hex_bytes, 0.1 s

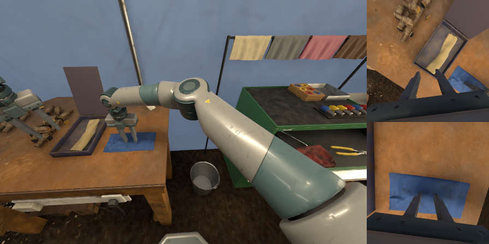R -281 530 440, 0 100 1, 100 0 5, 40. L -558 381 362, -1 99 14, 67 -10 74, 50. Base. Head -3 42. Camera 592, 0 67 74, 100 0 0

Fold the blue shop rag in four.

7FC7FF810800800800B018008008008008008009B2800800800800800
